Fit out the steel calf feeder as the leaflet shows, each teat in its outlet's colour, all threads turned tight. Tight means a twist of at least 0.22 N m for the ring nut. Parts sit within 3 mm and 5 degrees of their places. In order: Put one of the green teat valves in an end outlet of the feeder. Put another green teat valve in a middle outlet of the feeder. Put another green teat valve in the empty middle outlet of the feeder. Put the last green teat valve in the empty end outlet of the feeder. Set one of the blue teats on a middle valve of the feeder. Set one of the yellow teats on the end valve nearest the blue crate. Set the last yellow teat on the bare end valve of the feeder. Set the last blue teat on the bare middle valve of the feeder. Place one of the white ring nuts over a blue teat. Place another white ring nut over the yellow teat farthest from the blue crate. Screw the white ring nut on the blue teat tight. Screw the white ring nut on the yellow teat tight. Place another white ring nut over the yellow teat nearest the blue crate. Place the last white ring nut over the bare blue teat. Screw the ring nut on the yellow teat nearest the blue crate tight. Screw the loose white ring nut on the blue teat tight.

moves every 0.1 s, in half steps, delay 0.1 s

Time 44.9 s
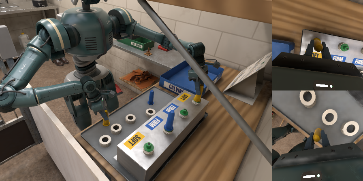C536 R469657409530595505517500401023e385601372 L585624426526593475431500428025e554590510

hold
R501502499500500500497 L501502499
R500502497500500500496 L501504499
R500502497500500500509 L500506500
hold
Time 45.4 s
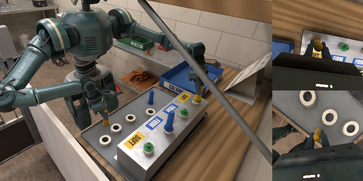C536 R469657409531595506517500401021e385601372 L586624426525594475431500428025e554590510

L500508500
hold
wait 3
R500490500 L501506499501500501517
R503476497
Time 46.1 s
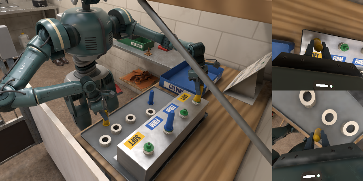C536 R469657409531595505517500401022e385601372 L586624426526593475431500428025e554590510

R511454488500508500500 L500502500
R519438476500518500500
R529430461500528500500 L500492500
R539428450500532500500 L499492501
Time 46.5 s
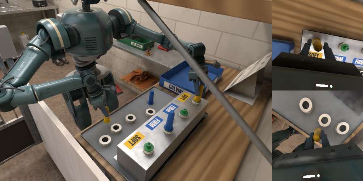C536 R472647405531595503508500400022e387598371 L585625426525594476431500428042e554590509

R546432443500534500500 L491490508
R551440437499536501500 L480488520
R555448430499536501500 L460488533500502500500
R559456424500534500500 L441494544500504500508
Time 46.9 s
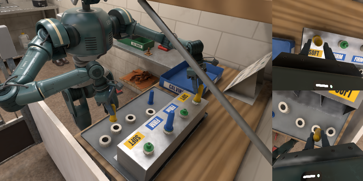C536 R482633392530595494482500402022e395595368 L582622428525594476431500428042e554590512

R563462420500532500500 L425514548501506501500
R563466420499532499500 L418532546501508501500
R563468420499532499500 L414540544501510501500
R562468422499532499500 L412540543501510501500
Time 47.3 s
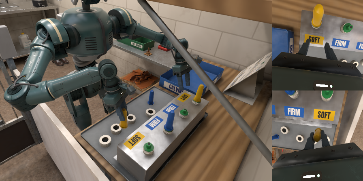C536 R495624375528595488458500409022e407593367 L566626438524594475427500432050e555594523

R557470426497530500500 L411542544501510501500
R549474435497526500500 L411542544501510501500
R536480453500518500500 L411542544501510501500
R522488470500512500500 L414540544501510501500
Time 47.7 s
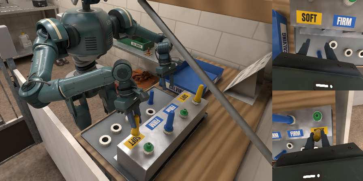C536 R506618361524595482440500420022e420589367 L547634448522594473422500437050e553599533

R509496486 L421538540501508501500
L430532535501508501500
R500500500499500499500 L450524525501506501500
L469514514501504501500
